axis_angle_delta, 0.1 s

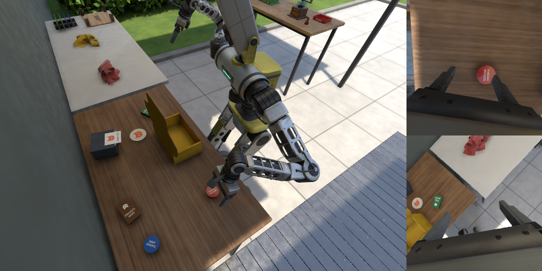R 228 -443 336, 45 -21 -87, -42 -91 0, 110. L 318 399 80, 28 1 -96, 1 -100 -1, 84. Base. Camera 511 691 853, -25 -59 -77, -93 37 2

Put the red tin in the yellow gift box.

right position: 0.0 0.0 0.0
left position: -0.3 -0.6 0.0; rotation: -0.18 0.39 -0.90 1.7
base: 0.0 0.0 0.0
